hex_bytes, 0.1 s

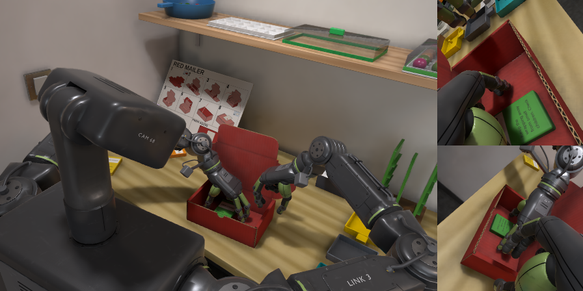R 170 585 714, 0 100 0, -84 0 54, 36, tips 15 21 125, 24 72 125, 6 73 125, -10 40 66, -22 39 60. L 59 694 809, 1 100 1, -90 0 43, 96, tips 15 12 123, 24 -106 124, 7 -106 125, -10 -40 66, -21 -39 60. Base. Camera 715, 3 50 87, 100 -6 0

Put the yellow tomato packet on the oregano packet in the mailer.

8008008008008008009E38008008008008008008008008008008008008008008008038047A1800800800000800800800800800800800800800800800800800800800800800800
